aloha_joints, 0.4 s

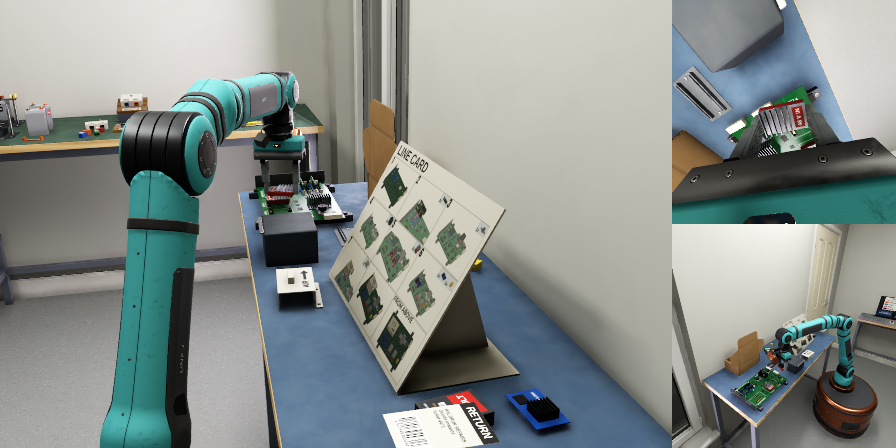R joints -82 18 76 0 85 -4, 169 775 964, 0 0 -100, -100 8 0, 57. Base. Camera 399 -696 1422, -7 94 -35, 100 6 -2
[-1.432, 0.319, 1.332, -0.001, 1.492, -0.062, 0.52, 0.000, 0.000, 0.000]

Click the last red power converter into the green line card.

[-1.465, 0.454, 1.215, 0.002, 1.469, -0.345, 0.43, 0.000, 0.000, 0.000]
